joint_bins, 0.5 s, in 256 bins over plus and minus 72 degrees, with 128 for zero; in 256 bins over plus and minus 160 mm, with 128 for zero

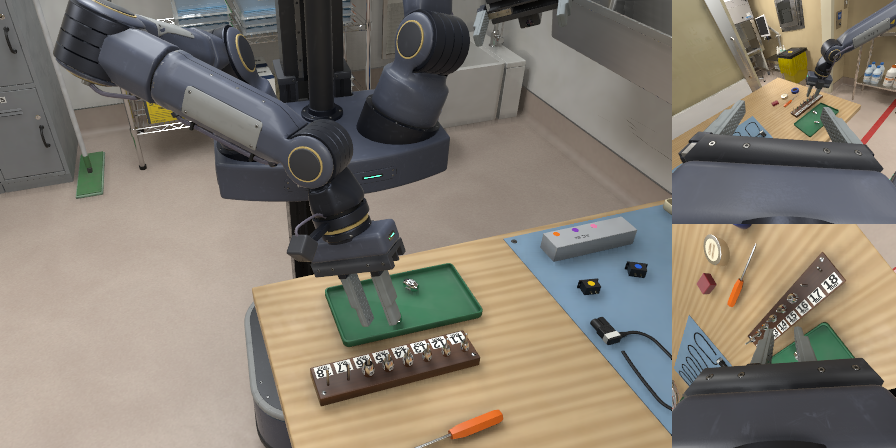R joints 15 58 48 89 107 -48 95, 586 -33 79, 34 26 -90, -51 -76 -41, 29. L joints 22 -40 -21 141 60 57 49, 299 249 332, 85 -48 -20, -52 -78 -34, 110. Torso joints 530. Camera 1107 -177 625, -79 14 -60, 19 98 -2

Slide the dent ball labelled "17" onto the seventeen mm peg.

123 121 122 154 91 144 142 67 128 128 128 128 128 128 128 255 128
